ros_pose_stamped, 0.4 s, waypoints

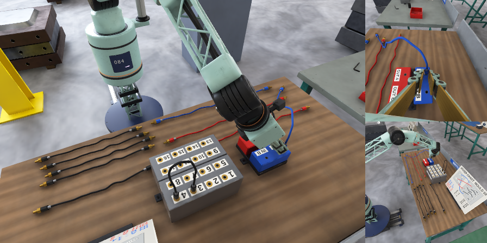R 1085 351 115, 9 60 -79, 99 -17 -1, 16. Base. Camera 1355 -116 721, -63 26 -73, 41 91 -3
pose: {position: {x: 1.0849, y: 0.3511, z: 0.1152}, orientation: {x: -0.724, y: -0.610, z: -0.241, w: 0.213}}
gripper: {position: 0.0163}
base: {forward: 0.0000, left: 0.0000, turn_left: 0.000}

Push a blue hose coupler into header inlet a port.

pose: {position: {x: 1.0851, y: 0.3512, z: 0.0979}, orientation: {x: -0.725, y: -0.610, z: -0.238, w: 0.212}}
gripper: {position: 0.0000}
base: {forward: -0.0001, left: 0.0000, turn_left: 0.000}
